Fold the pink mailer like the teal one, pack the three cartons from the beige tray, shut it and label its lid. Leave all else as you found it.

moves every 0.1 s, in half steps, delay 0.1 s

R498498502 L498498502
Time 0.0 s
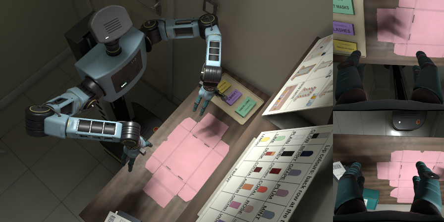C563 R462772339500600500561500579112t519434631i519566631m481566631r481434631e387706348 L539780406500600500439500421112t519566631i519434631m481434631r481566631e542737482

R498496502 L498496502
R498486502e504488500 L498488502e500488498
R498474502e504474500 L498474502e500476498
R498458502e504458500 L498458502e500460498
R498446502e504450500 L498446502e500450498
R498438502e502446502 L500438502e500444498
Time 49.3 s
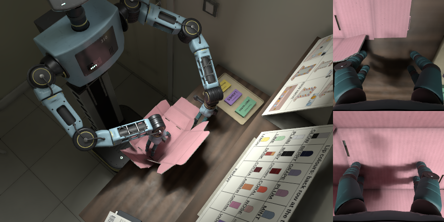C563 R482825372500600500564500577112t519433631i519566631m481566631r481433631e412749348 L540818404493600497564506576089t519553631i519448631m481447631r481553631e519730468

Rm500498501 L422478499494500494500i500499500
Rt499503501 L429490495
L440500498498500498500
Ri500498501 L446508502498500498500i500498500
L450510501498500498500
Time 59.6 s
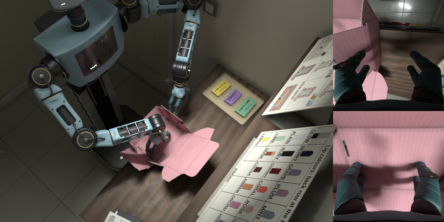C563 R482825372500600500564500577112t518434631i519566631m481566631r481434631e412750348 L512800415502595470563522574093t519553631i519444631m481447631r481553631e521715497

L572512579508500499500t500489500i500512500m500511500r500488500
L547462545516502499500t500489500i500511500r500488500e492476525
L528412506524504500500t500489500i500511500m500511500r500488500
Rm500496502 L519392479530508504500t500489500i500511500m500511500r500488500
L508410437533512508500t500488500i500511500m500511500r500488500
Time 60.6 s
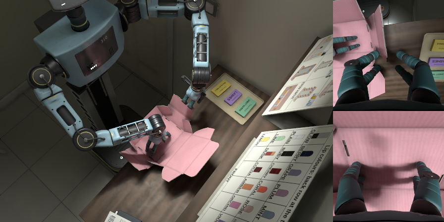C563 R482824372500600500564500577112t519434631i519566631m481566631r481434631e412750348 L524786406492600503574504567032t519523631i519475632m481477632r481522631e523708481

Rt500503501 L473550394514538501500t500497499i500504499m500505499r500496499
Rr500505502 L476548415510532499500t500493498i500511497m500513497r500488497
L486532449504522498500t500499500i500502500m500501500r500499500
L494516476
Ri500496502 Lt500503501m500495501
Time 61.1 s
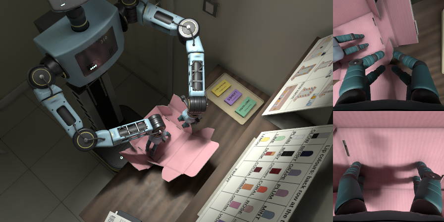C563 R482825372500600500564500577112t519434631i519566631m481566631r481434631e412749348 L519795388492599515588500548019t519517631i519483630m481484631r481516630e517714452

Rr500504502 L500502500500500498500
hold
Rt499503500
L502504500500500502500
L508524499501504510500
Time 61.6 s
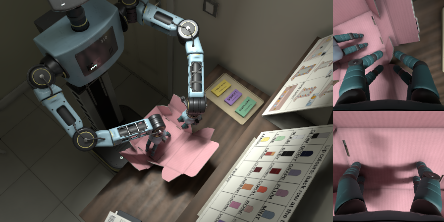C563 R482825372500600500564500577112t518434631i519566631m481566631r481434631e412749348 L519795387493599515588499548023t519520631i519481631m481481631r481519631e516715451

Ri500495502 L514550499503506518500
L512572503503508518500
L505580508503506514500
L497572508
Rt500502501 L493558509
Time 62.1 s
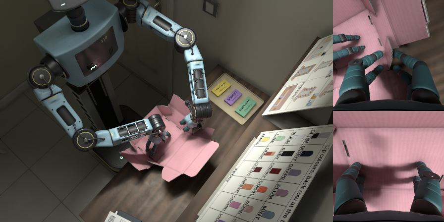C563 R482825372500600500564500577112t518434631i519566631m481566631r481434631e412749348 L521809388483597517590508544023t519520631i519481631m481480631r481519631e512725447

Rt500502502r500504501 L494536506
Lt500495500i500505500m500506500r500495500
hold
L500500500t500494500i500505500m500506500r500495500
Lt500494500i500505500m500506500r500495500
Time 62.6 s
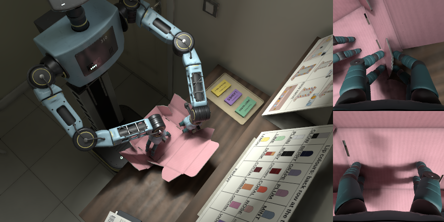C563 R482824372500600500564500577112t518434631i519566631m481566631r481434631e412749348 L520813389483597517590508544013t519515631i519485631m481486631r481515631e511727446

Lt500494500i500505500m500506500r500495500
Rt501503501i500496502m500496501 Lt500494500i500505500m500506500r500495500
Lt500494500i500505500m500506500r500495500
Lt500495500i500505500m500505500r500495500
Lt500498499i500502499m500503499r500499499
